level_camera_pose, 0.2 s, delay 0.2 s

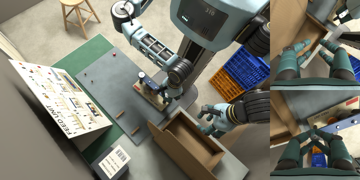R 158 722 286, 0 100 0, -42 0 91, 0, tips 19 -5 131, 19 7 129, -19 6 129, -19 -6 130. L 254 599 134, -24 97 6, 20 -1 98, 21, tips 19 18 131, 19 -19 131, -19 -18 131, -19 18 131. Base. Camera 847, 1 92 40, 100 -1 0
R539680322500600500458500591000t500500500i500500500m500500500r500500500 L563650284476597506520499598021t500500500i500500500m500500500r500500500 B500500500

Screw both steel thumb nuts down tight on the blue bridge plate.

R539682322500600500537500593000t499509496i500495498m500497499r500513494 L563650284476597505520499598021i500501500
